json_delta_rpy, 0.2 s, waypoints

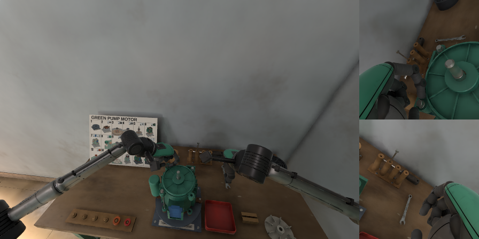R 398 -124 263, 0 -1 -100, 100 -9 0, 12, tips 17 28 106, 17 66 108, 6 43 74, -10 40 66, -21 39 60. L 438 101 213, 1 -1 -100, -71 71 -1, 0, tips 7 -36 106, 27 -56 108, 6 -44 70, -9 -41 62, -22 -41 56. Base. Camera 98 10 693, 82 9 -57, 11 -99 0

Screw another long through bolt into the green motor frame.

{"right": {"position": {"x": 0.0, "y": -0.2, "z": 0.0}, "thumb": {"thumb_x": -0.7, "thumb_y": 0.3, "thumb_z": -0.1}, "index": {"index_x": -0.3, "index_y": 0.2, "index_z": 0.4}, "middle": {"middle_x": 0.0, "middle_y": 0.1, "middle_z": 0.2}, "little": {"little_x": 0.3, "little_y": 0.0, "little_z": 0.1}}, "left": {"position": {"x": -0.1, "y": -0.3, "z": -0.6}, "rotation": {"roll": 0.1, "pitch": 0.0, "yaw": 0.0}, "grip": 0.05, "thumb": {"thumb_x": 8.8, "thumb_y": 3.5, "thumb_z": 0.0}, "index": {"index_x": -7.8, "index_y": -5.6, "index_z": 1.0}, "middle": {"middle_x": 0.0, "middle_y": 0.0, "middle_z": 0.1}, "ring": {"ring_x": 0.0, "ring_y": 0.0, "ring_z": -0.8}, "little": {"little_x": 0.2, "little_y": 0.0, "little_z": 0.1}}, "base": {"forward": 0.0, "left": 0.1, "turn_left": 0.0}}
